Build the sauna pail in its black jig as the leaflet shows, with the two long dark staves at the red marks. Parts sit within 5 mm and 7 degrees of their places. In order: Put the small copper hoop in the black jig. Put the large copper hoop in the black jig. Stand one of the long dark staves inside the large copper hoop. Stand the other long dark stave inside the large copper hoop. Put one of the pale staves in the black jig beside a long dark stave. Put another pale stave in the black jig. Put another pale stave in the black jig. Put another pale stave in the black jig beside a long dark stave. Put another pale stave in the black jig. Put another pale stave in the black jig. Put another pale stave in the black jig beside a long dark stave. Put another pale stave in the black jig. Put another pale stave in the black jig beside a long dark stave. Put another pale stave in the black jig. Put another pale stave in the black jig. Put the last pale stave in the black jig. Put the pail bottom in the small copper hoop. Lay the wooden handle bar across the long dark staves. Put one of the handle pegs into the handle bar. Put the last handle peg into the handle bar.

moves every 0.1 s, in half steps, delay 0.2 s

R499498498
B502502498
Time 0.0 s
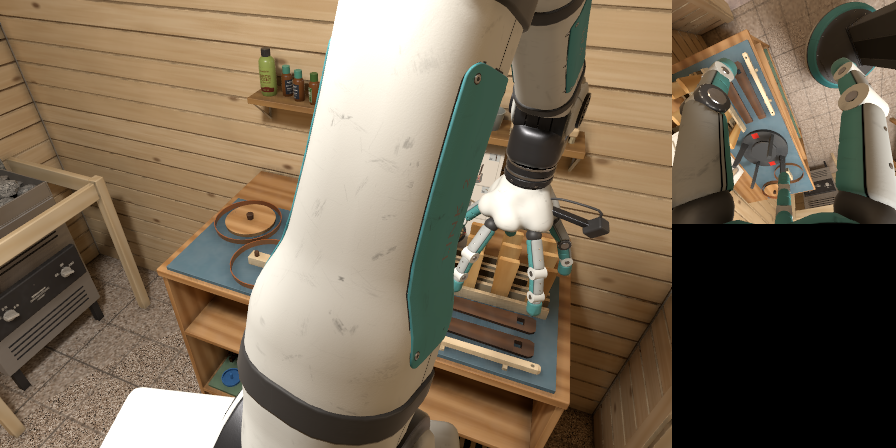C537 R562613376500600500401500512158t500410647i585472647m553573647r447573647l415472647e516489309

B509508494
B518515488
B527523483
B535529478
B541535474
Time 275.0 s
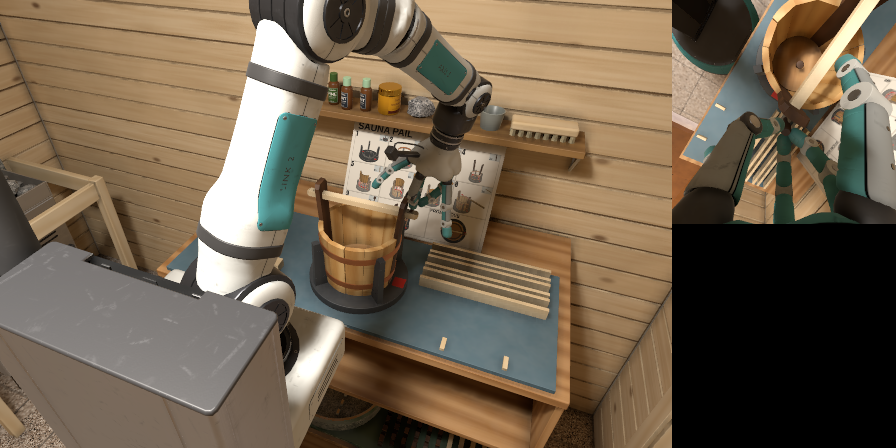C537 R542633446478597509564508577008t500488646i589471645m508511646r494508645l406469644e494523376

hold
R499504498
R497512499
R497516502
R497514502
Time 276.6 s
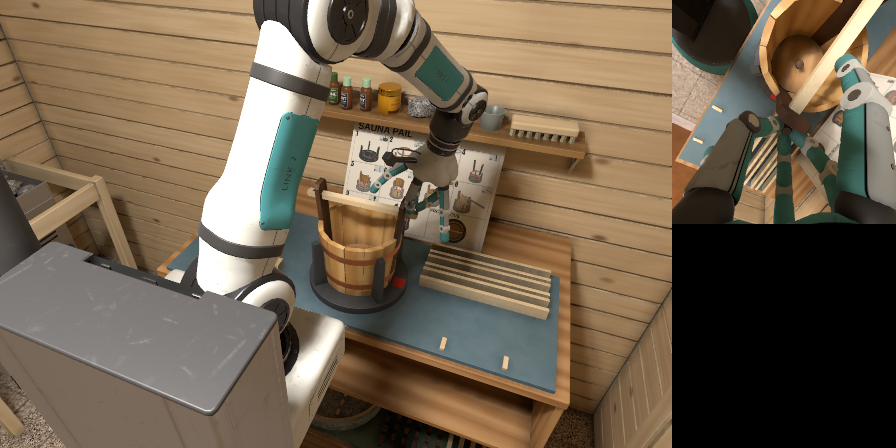C537 R541636446478597509564508577011t500486646i589471645m509512647r494509645l406469644e494524377

Rt500491500i513496492m505507500r494509501l490497493
R501488497t500488501i513496492m507509501r492511502l488496491
R504474495t500490501i513496491m506508501r492510502l493498494
R508456490i512496491l492497494
R507446486501496497500m502503500l492497493
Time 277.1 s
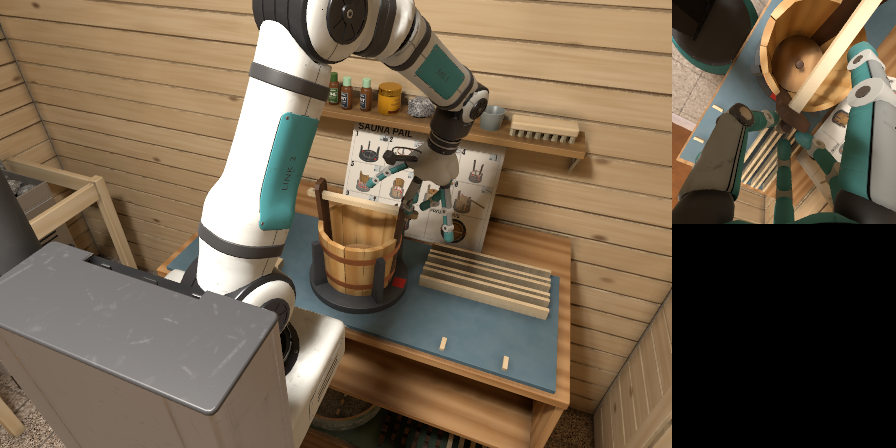C537 R542634446478597509564508577035t500474647i603467637m515520647r486520646l395466636e494523376

R482446481499478488500i506498495r499502500
R450456480497460481500
R424468484497450478500
R411480490497446478500
R402488498498446479500
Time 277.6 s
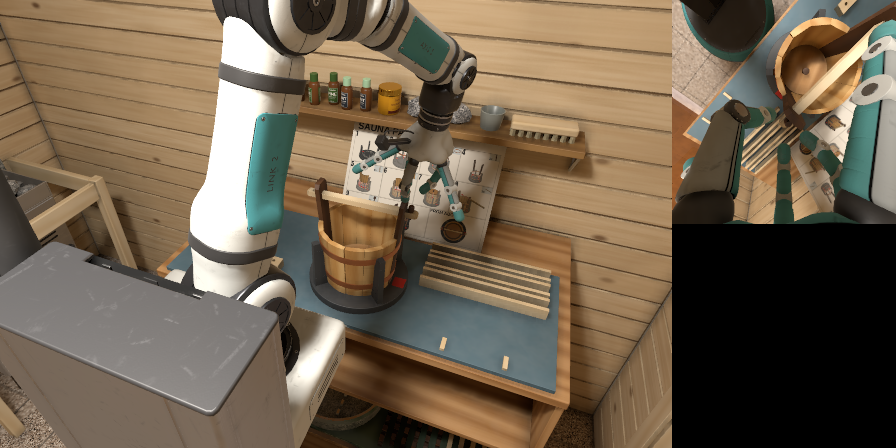C537 R533622442488599503543502590042t500471647i613464629m517523647r483523646l388463629e482518367

R398494506500448486500
R396498515500450493500
R394500521499452498500
R393502527500456500500
R392502530501458502500
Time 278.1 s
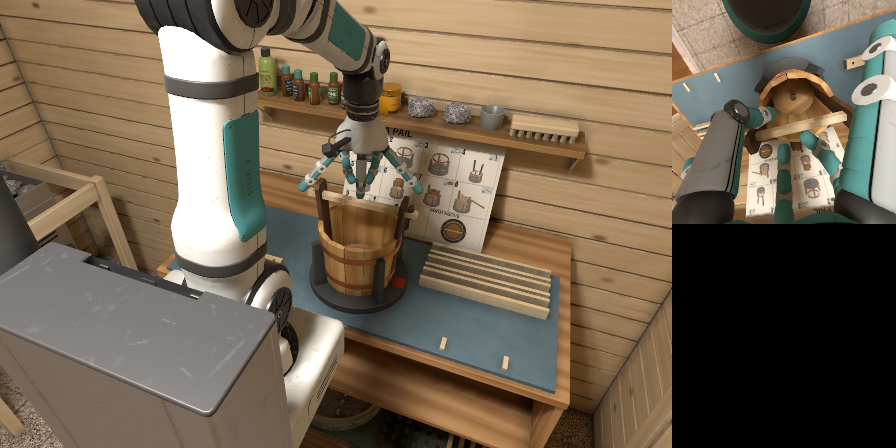C537 R506621445500600500495500600042t500471647i613464629m517523647r483523646l388463629e472516359

R392502530501458502500
R394504529499456503500
R394508529499456503500
R396518532501458502500
R403538535501460502500
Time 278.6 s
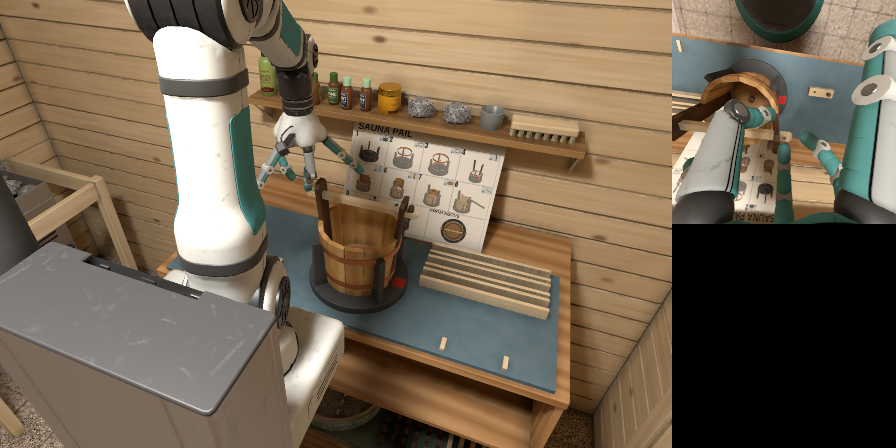C537 R476622453501600500456501590042t500471647i613464629m517523647r483523646l388463629e469516361

R412558538499464503500
R428580539499468503500
R442596539501474502500
R454608539502478503500
R463612535502482503500
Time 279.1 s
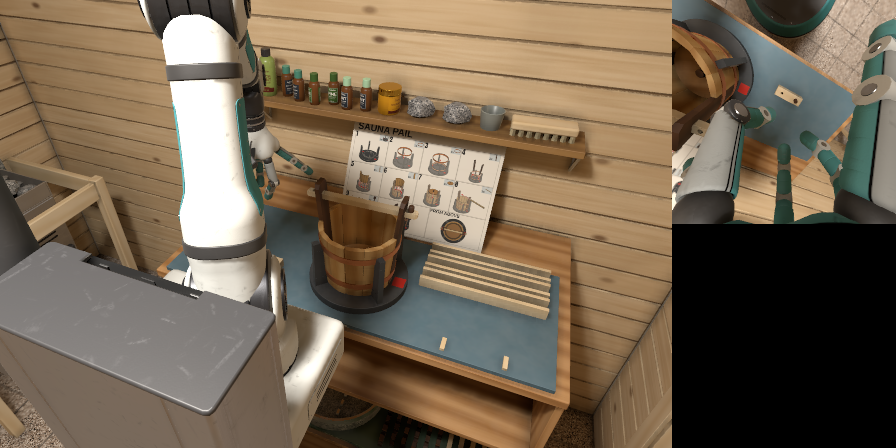C537 R455637463501600499431501572042t500471647i613464629m517523647r483523646l388463629e465519375

R472610531501486502500
R482606524501490502500
R492598517503494501500
R501586512503498501500
R504566507
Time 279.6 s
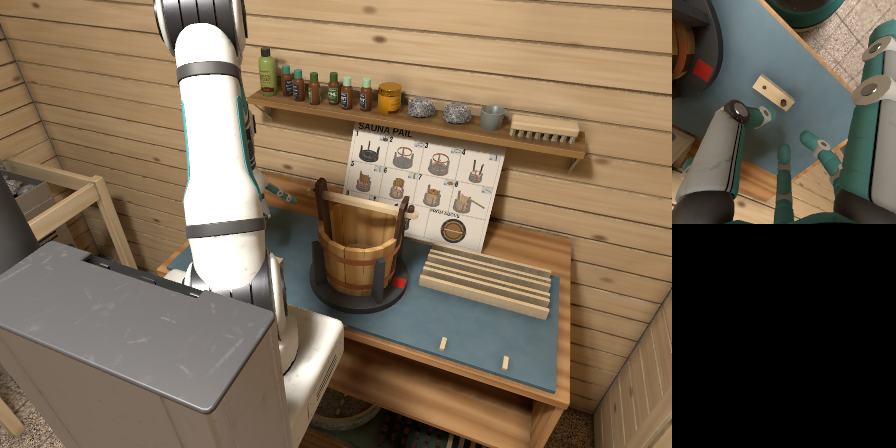C537 R446669472500600500420501561042t500471647i613464629m517523647r483523646l388463629e459533402

R504544502
R502522499
R502506499
hold
hold
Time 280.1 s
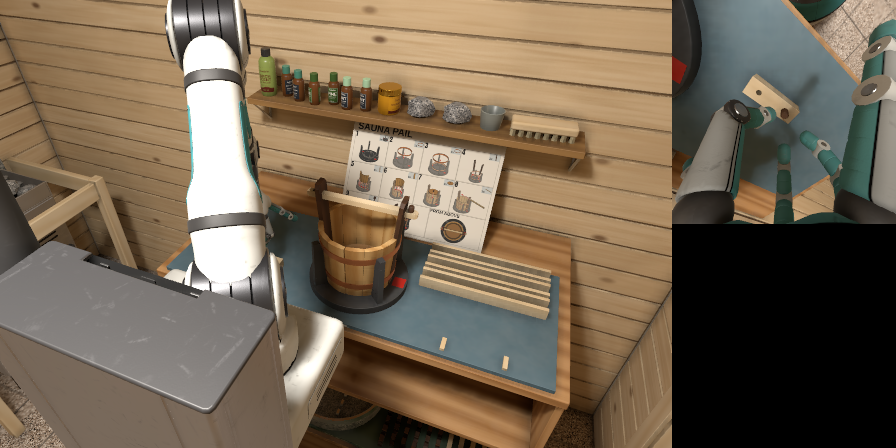C537 R446680473500600500420500561042t500471647i613464629m517523647r483523646l388463629e458538409

hold
R501510497t500504500m498497500r502497500
R502522496t500507500m496494500r504495500
R503530498t500510500m494492500r506492500
R503532501t500511500m493491500r507491500
R502530499t500506500r505493500
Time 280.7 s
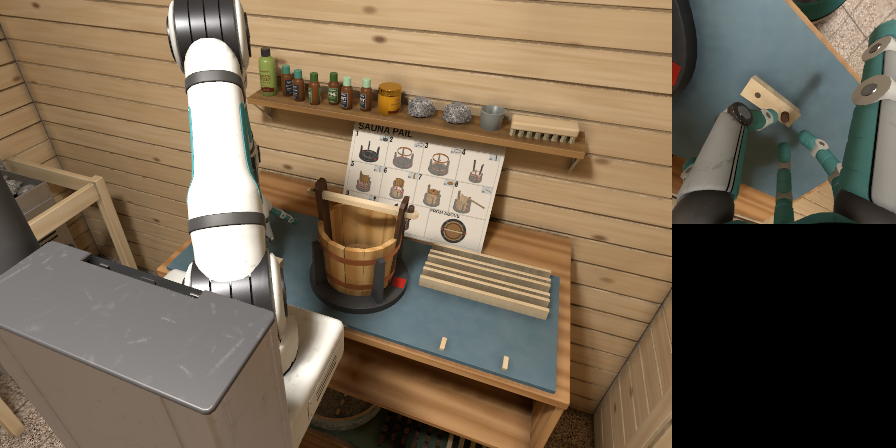C537 R447683473500600500420500561033t500476647i613464629m515520647r485520647l388463629e458540410

R502526496t500504498i499500501m497496498r502497498l501501501
Rt500502500i500499500m499499500r501499500l500500499
Rt500503500i500499500m498497500r502497500l499500499
Rt500502499i499500500m498498499r501498499l499500500
R500498500t500501500i500501500m499499500r500499500l499500499
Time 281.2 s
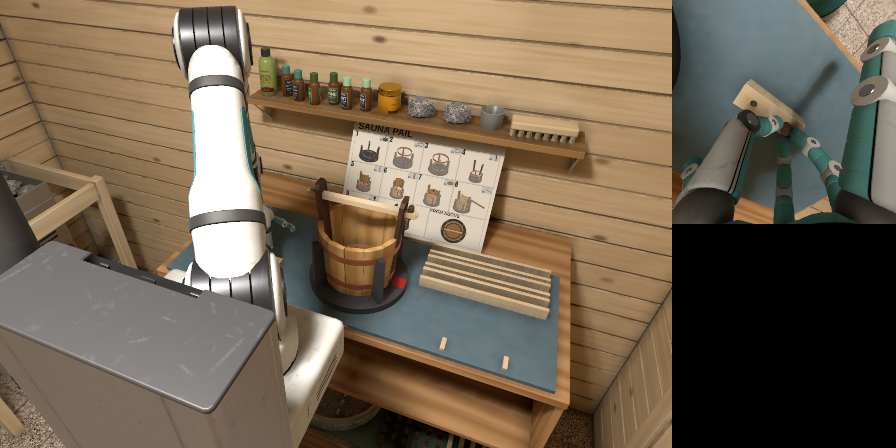C537 R447690473500600500420500561015t500485646i613463629m509513646r491513646l389464630e457544414

R500500500
Rt500504498i500500501m498497498r502498499l501500501
Rt500507496i495502505m496494496r504495497l502500502
Rt500507496l505501504
Ri492502507m496494497r503496498l507502506
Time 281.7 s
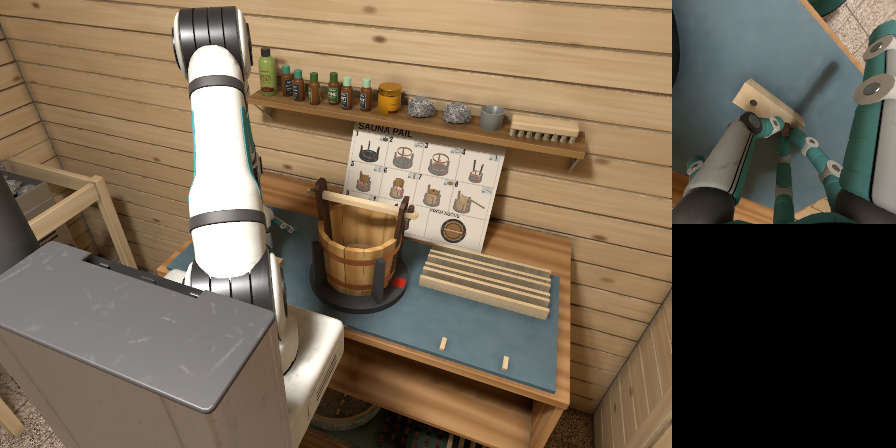C537 R447690473500600500421500561010t500487646i612464630m508511646r493510645l390464632e457544414

Ri493502506l507502505
R501496497i493502505l506502505
R501490497l505502503
R501478497i497501502l505502504
R503464498i496501503
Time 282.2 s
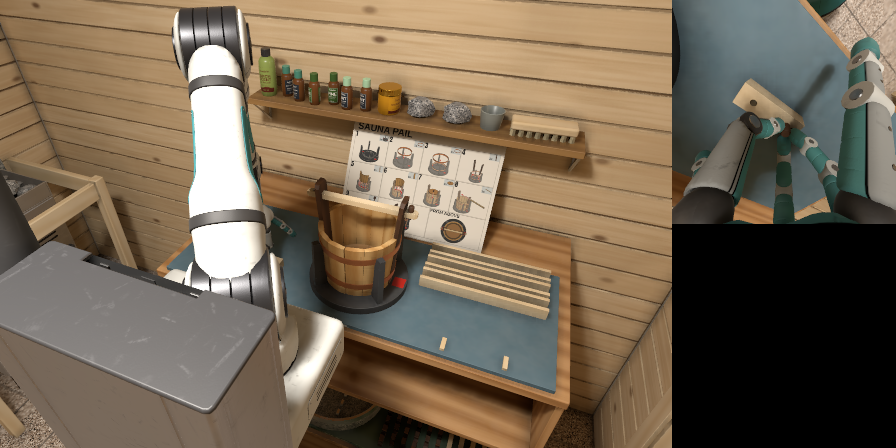C537 R447689473500600500421500561009t500488645i601467639m507511646r493509645l399467639e457544414

R503452498i495502503l504501502
R503440498498492501500i497501502l499500499
R509430496498474501500i500500499m497494496
R514422495500458500500i499500500
R517414493500448500500
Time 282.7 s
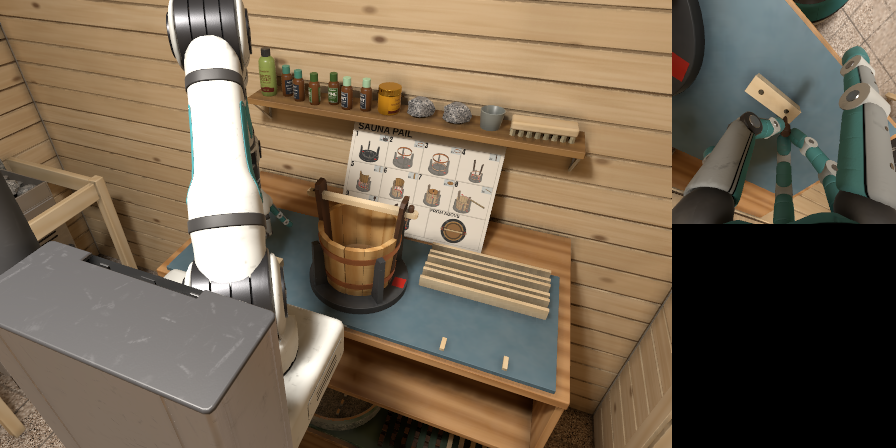C537 R448676473500600500415500553009t500488645i596469642m507511646r493509645l405469643e459536406

R520410494500442500500t500507496i495502503m496493496r504497497
R521410495500440500500t500508496m496492496r504496497
R520410494500440500500m495492495r504495496
R520408494499440498500
R520408494499440498500i499500500
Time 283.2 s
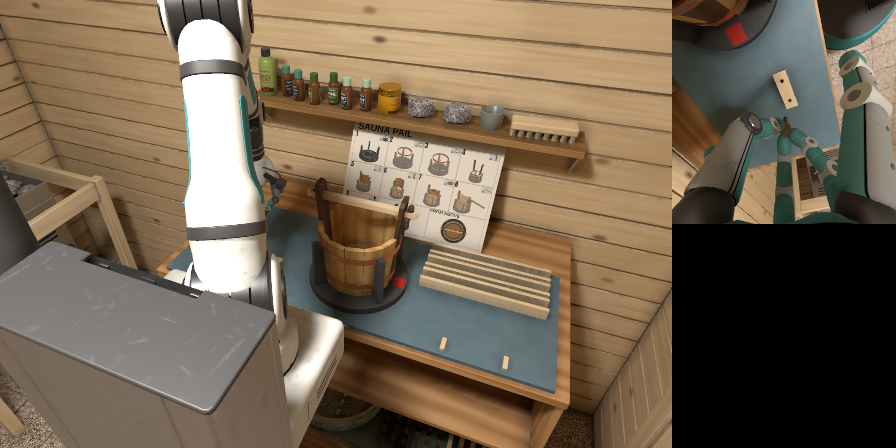C537 R452654472499600500400499508008t500488645i592470644m508511646r494509645l405469643e462528395

R520408494500440500500m495492495r504496497
R523412494500442500500
R532420493498446497500i498501501
R543436495494452492500
R555456496492460488500
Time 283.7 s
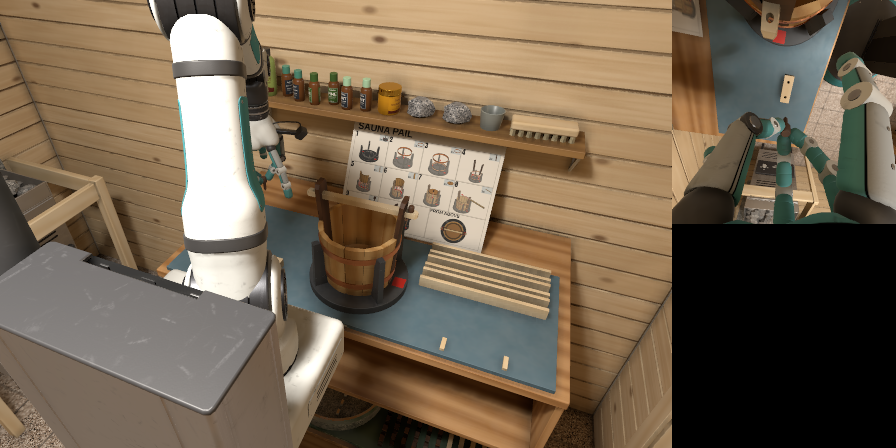C537 R458630471500600500411500454008t500488646i591470644m508511646r494509645l405469643e465521381

R563474496490470485500
R567488496490478482500
R567496496490482482500
R562500495492484484500t500507496m496492496r503497498
R550504495493488486500m496492495r504497497
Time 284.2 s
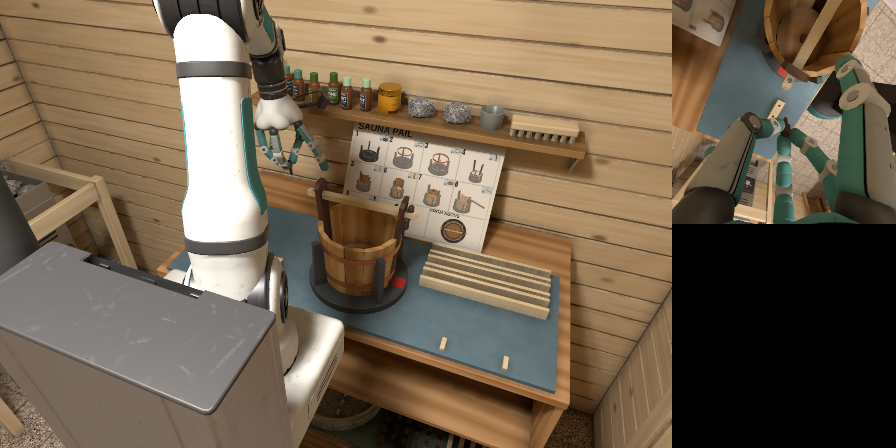C537 R476622470515599493431505428008t500488646i589471645m508511646r494509645l405469643e468521380

R531512496496494491500m496492496r503497498
R513520498499498496500t500505497m497494496r502498498
R505522497m497494497
R502518496
R501508497r502498499
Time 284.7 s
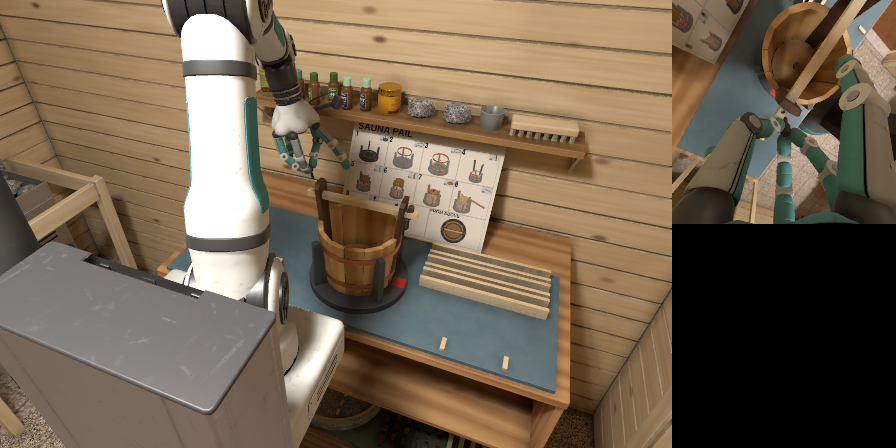C537 R483625470522597491436507424008t500488646i589471645m508510646r494509645l405469643e469522382

hold
hold
hold
hold
R501506497
R501514497
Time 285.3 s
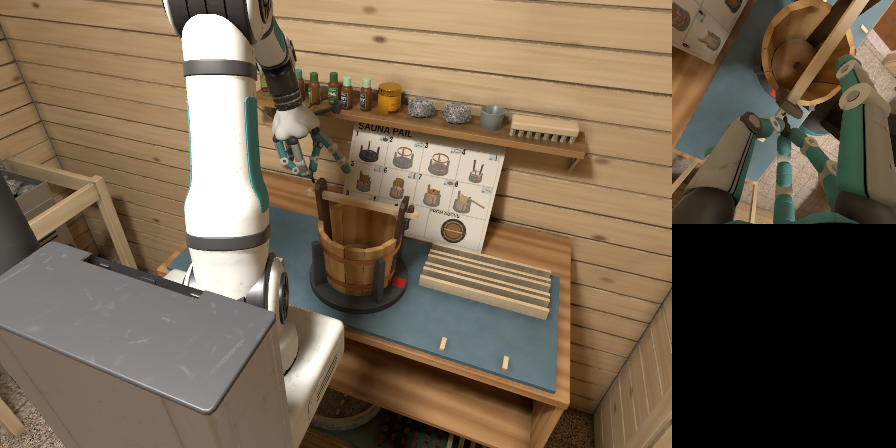C537 R483627470522597491436507424009t500488646i589471645m508511646r494509645l405469643e469522383

R501518497
R502516499500498500500
R503516498
R502514496
R502508496
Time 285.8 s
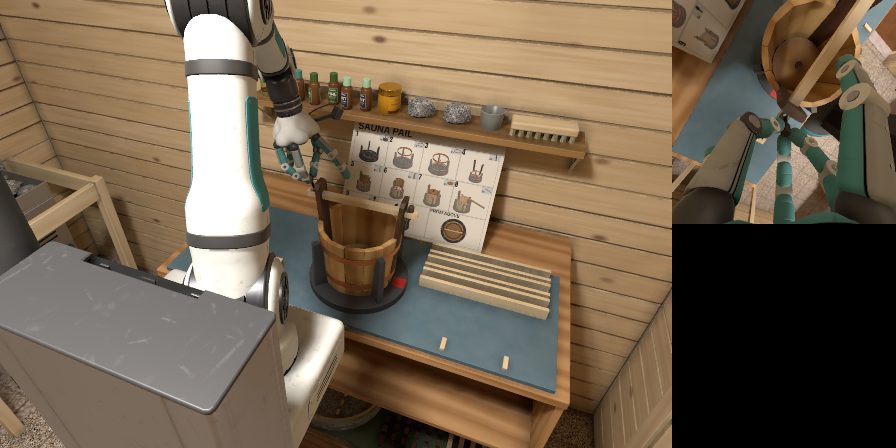C537 R483631470522597491436507423009t500488646i589471645m508511646r494509645l405469643e469523385

Rt501505498m496493496
hold
hold
R505504497
R507510496
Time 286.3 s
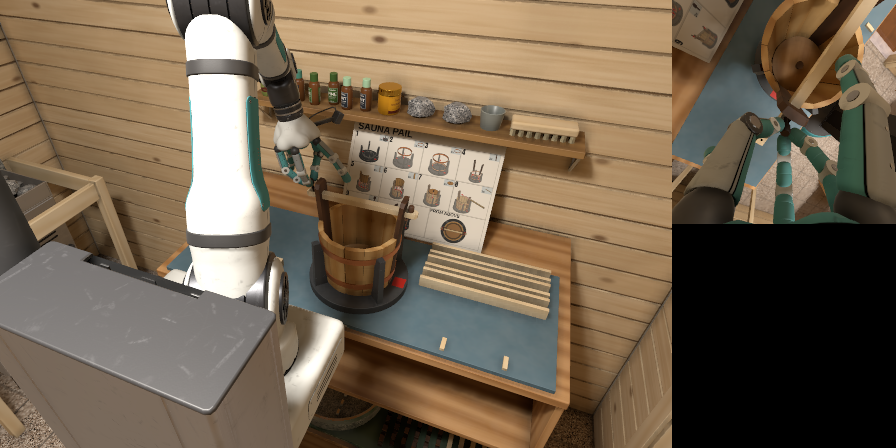C537 R484633470522597491436507423008t500487646i589471645m508510646r494509645l405469643e469523386

R508514497
R508514497
hold
hold
hold
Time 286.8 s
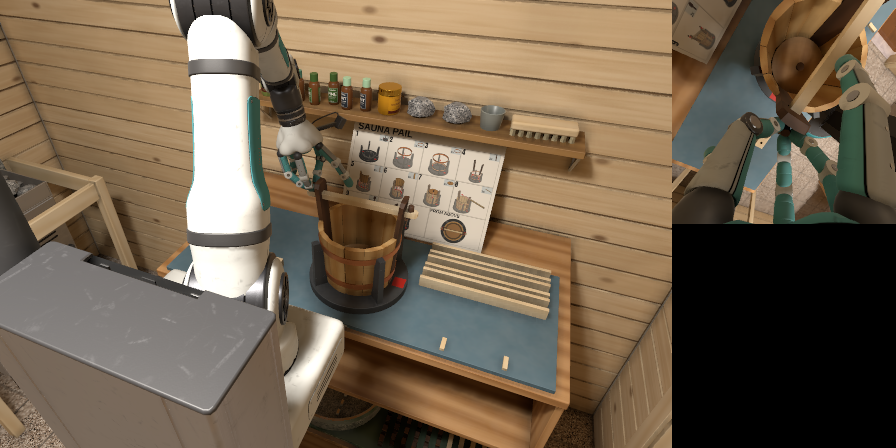C537 R485636469522597491436507423008t500487646i589471645m508510646r494509645l405469643e469524387

Rt501504498m498495497r501499499l497499498
Rt500501500m499499500r501500500l499500500
Rt500499500m500501500r500501500
Rm500501500r499501500
Rt500499500m501501500r499501500
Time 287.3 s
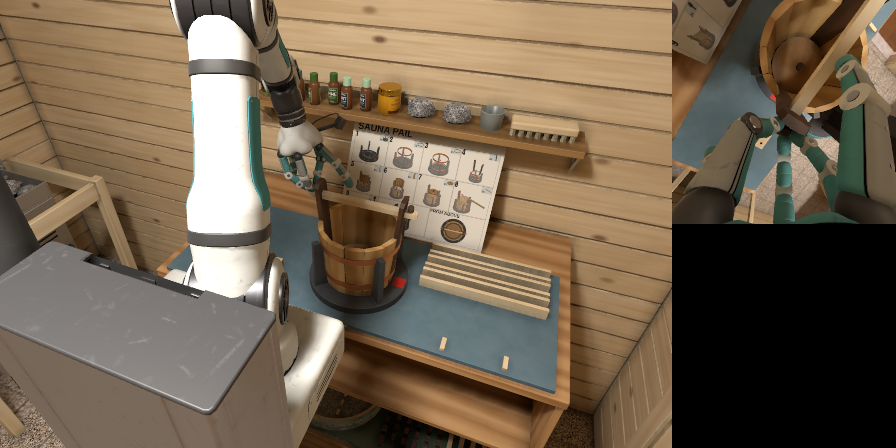C537 R485636469522597491436507423010t500486647i589471645m508511647r494509645l405469643e469524387

R502496496t500499500r499501500l501500500
R502498496t500496499i504499498m502503499r497504500l497499498
R501498497t500493500i512496493m504506500r495507501l491497494
R499488498t500490500i516495490m506508500r493510501l488496491
R496474501t500489500i515495490m507510500r492511501l488496490
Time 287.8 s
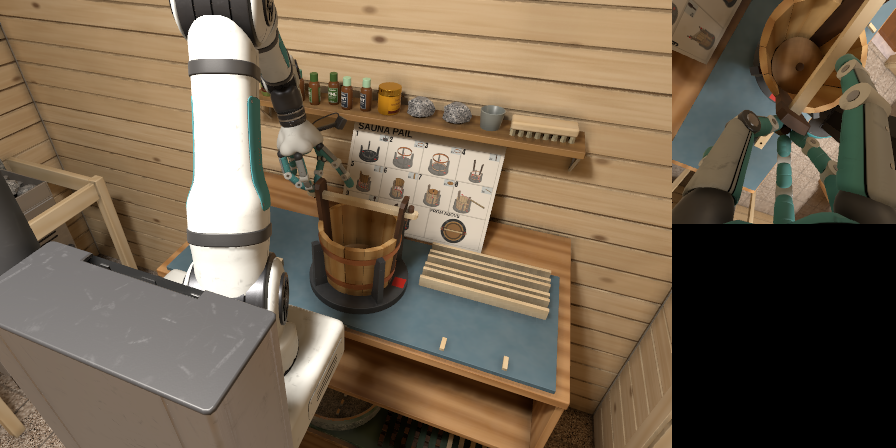C537 R485636469522597491436507423015t500483646i591471645m510513646r492511645l404469642e469524387

R492460498t500488500i512496491m507510500r492511501
R491450497t500488500i509497493m507510500r492511501
R506440498502500503500t500488501m507510501r492511501l495498496
R529436500503500508500t500489500i503499497m507510500r492510500
R553442500502500511500t500489500m507510500r493510500l496498496
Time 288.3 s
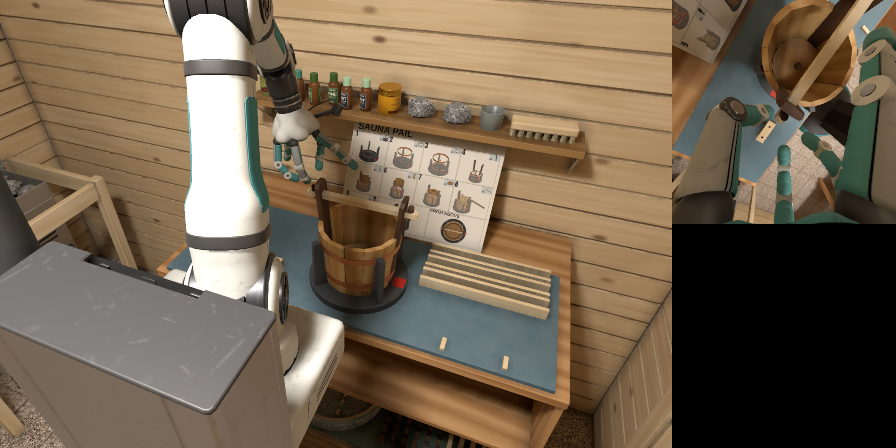C537 R484625470522597492436508423054t500464647i612464630m520528646r480528647l394466635e469522382

R568450500503502512500t500489500m507510500r493510500l496499496
R572456499505502511500t500489500i502499498m507510500r493510500l496499496
R572456499505500511500t500489500i502499498m507510500r493510500l498499498
R570456501505500511500t500489500m507510500r493510500
R570456501505500511500t500489500i503499497m507510500r493510500
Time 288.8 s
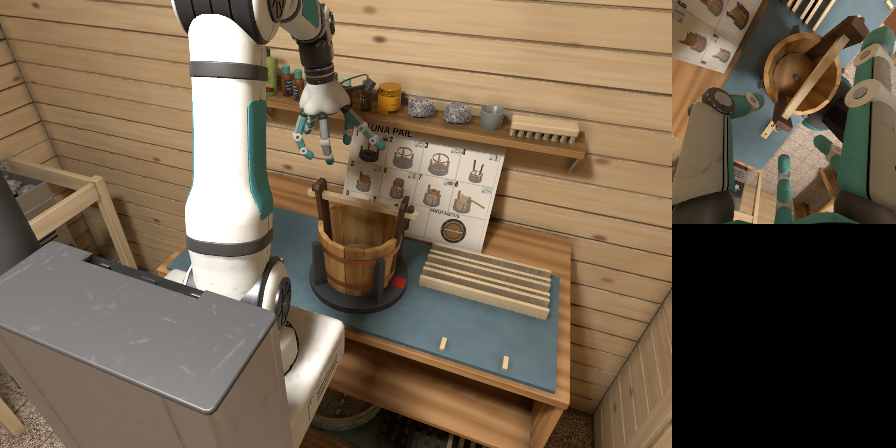C537 R501612470511599495435503424089t500447647i610464632m531542647r469543647l392465634e474520378

R569456499505500511500t500489500m507510500r493510500
R568458500504500509500t500489500m507510500r493509500
R553468500503500508500t500488500i503499497m507509500r493509500
R535480498502500506500t500488500m507509500r493509500
R519488497t500489500m507509500r493510500
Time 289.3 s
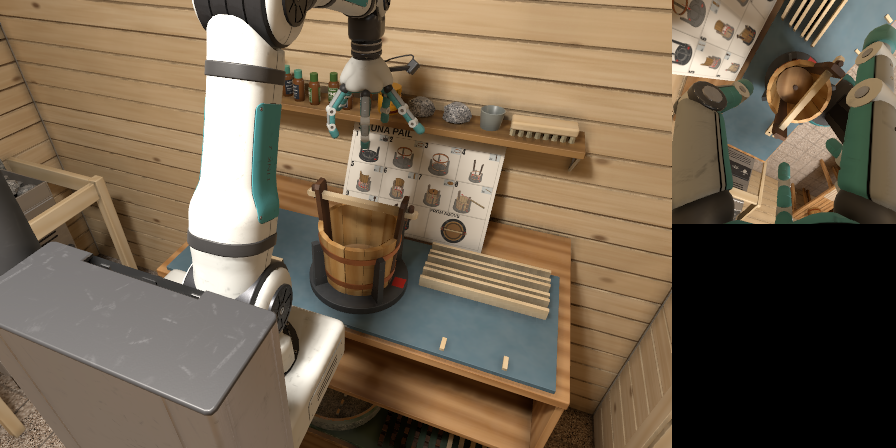C537 R518601471501600499435500424125t500429647i611464631m541557647r459557647l393465634e480521378

Rt500489500m507509500r493510500
Rt500490500m507509500r493509500
Rt500493500m505507500r495506500
Rt500495500l496499497
hold
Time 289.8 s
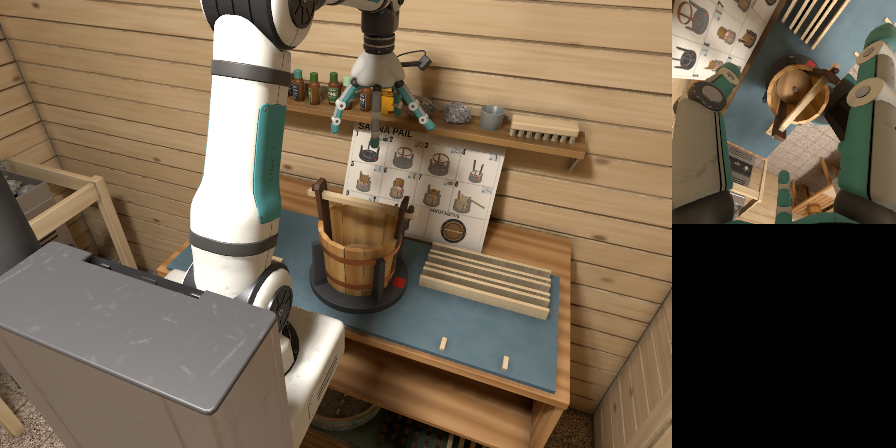C537 R520600471500600500435500424158t500413647i611464631m551570647r448571647l393465634e481521379

hold
Rl496499497
hold
hold
hold
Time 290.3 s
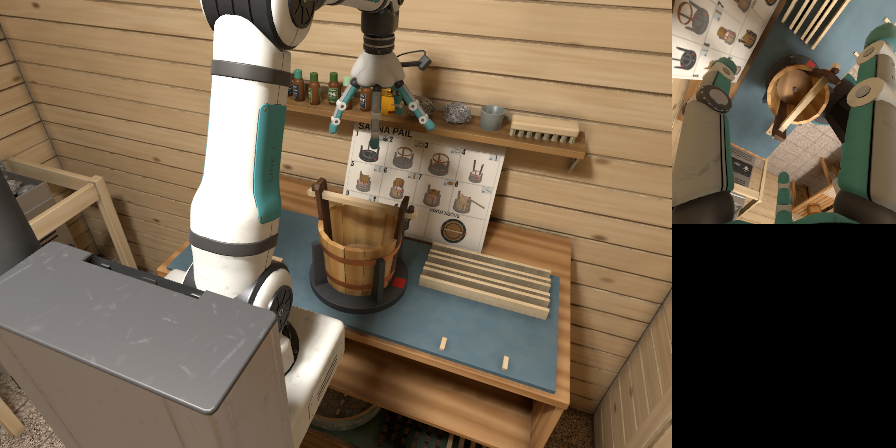C537 R520600471500600500435500424158t500410647i611464631m553573647r447573647l388463630e481521379

hold
hold
hold
hold
hold
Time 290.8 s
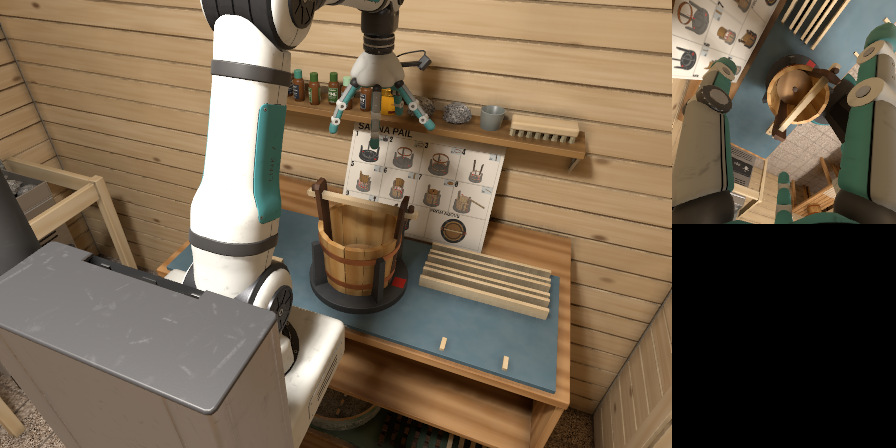C537 R520600471500600500435500424158t500410647i611464631m553573647r447573647l388464630e481521379

done
